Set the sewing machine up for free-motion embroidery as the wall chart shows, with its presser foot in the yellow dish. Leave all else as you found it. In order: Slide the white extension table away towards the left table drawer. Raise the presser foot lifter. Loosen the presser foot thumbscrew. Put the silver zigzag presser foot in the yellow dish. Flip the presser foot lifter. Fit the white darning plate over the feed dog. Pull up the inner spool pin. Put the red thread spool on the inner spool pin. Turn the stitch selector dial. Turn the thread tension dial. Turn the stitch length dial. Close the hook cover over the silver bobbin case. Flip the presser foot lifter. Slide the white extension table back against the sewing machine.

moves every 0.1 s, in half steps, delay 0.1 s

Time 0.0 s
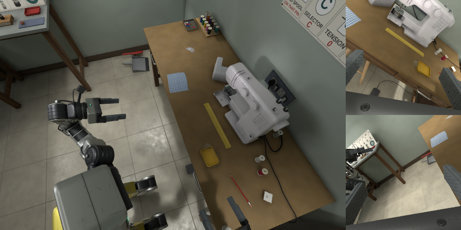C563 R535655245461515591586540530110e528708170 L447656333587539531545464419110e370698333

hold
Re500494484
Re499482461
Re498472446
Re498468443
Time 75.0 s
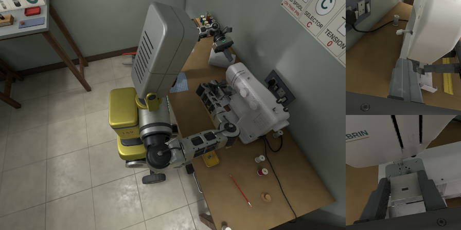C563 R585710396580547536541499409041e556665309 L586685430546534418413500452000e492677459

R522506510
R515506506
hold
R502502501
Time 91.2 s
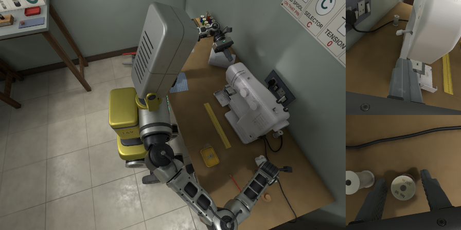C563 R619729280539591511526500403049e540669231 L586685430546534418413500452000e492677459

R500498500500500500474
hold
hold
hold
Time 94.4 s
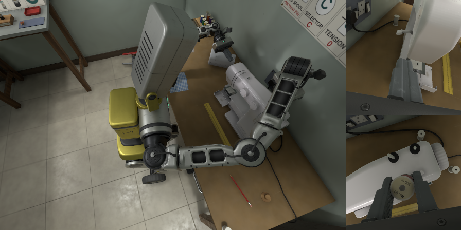C563 R614649343538592510526500403028e558631283 L586685430546534418413500452000e492678459

R514498512
R505500503
hold
hold
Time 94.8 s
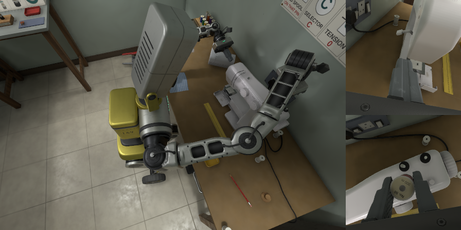C563 R617648347539591510526500403028e557629290 L586685430546534418413500452000e492678459

R508502502
R516502504
R523504508
R527502509
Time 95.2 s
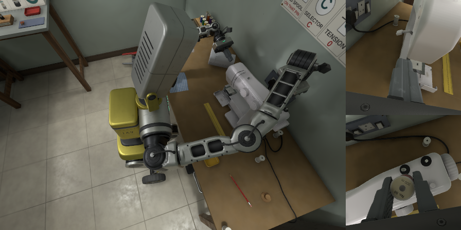C563 R619648348539591511526500403028e557629291 L586685430546534418413500452000e492678459

R524502507
R518502505
R510506503
R504512500
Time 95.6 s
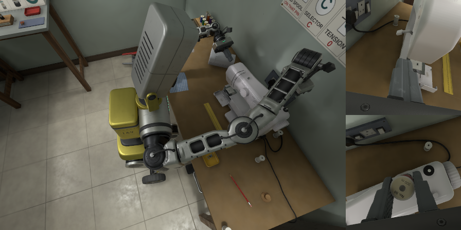C563 R624649350539591511526500403028e555629298 L586685430546534418413500452000e492678459

R501516498
R500518500
R499524502
R500530500
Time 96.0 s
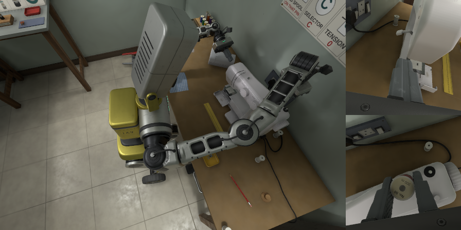C563 R624652350539591510526500403028e556631296 L586685430546534418413500452000e492678459

R501534498e509514480
R500534500
R499528502
R500518500
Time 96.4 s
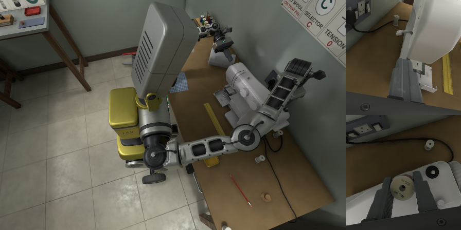C563 R624659350539591510526500403028e558634293 L586685430546534418413500452000e492677459

R500508500
R500502500
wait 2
R500500500500500500516
hold
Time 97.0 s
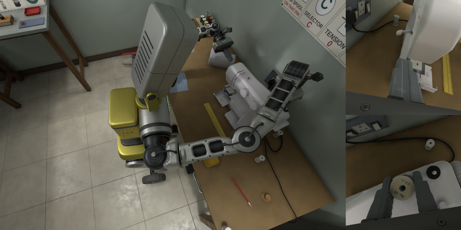C563 R624661350539591510526500403028e559636292 L586685430546534418413500452000e492677459

hold
hold
R497494498
R492482498
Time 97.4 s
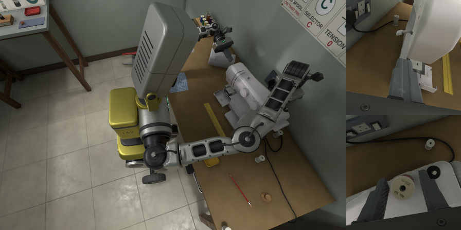C563 R624661350539591510526500403044e559636292 L586685430546534418413500452000e492677459

R480466495502500497500
R465454494502498492503
R451456493504498484508
R441472494507496476500
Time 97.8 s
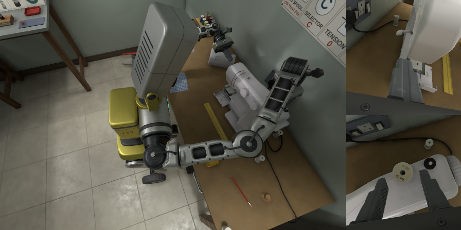C563 R618653349543589512527500404052e558633288 L586685430546534418413500452000e492677459

R436490496509494473505e498504418
R429498496512492467500e496510422
R421502501513492461500
R424512505514492460500
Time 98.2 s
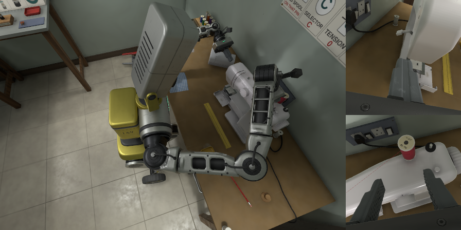C563 R604651348562576520531500405057e558634272 L586685430545534418412500452000e492678459

R431524512515490458500
R440538517516490456500
R446546522517492457503
R453552526516492459500
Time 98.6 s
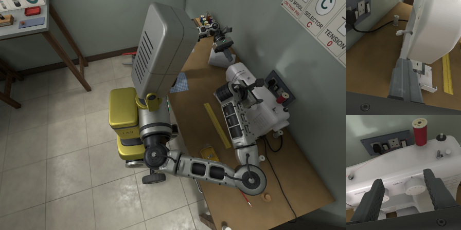C563 R590656350581549532537500407057e558639263 L586685430545534418412500452000e492678459

R458554529516492459506
R467556530518494460500
R477554528516496463500
R485546522511498472500
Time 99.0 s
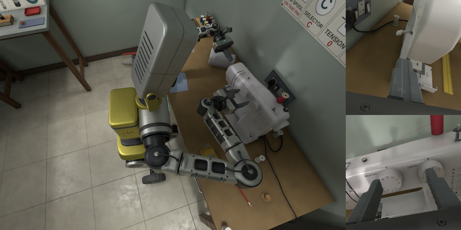C563 R582668356589519541541500409063e560650267 L586685430546534418413500452000e492678459

R493532517509498480500
R497518510507500488500
R501508503
R500502500
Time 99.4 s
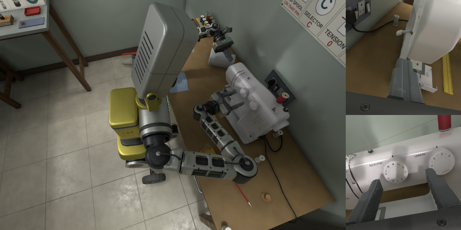C563 R580674359591505542542500409063e561658272 L586685430546534418413500452000e492678459

hold
hold
R502500501495500497500
R502500504488500493500
R505502507479498488500
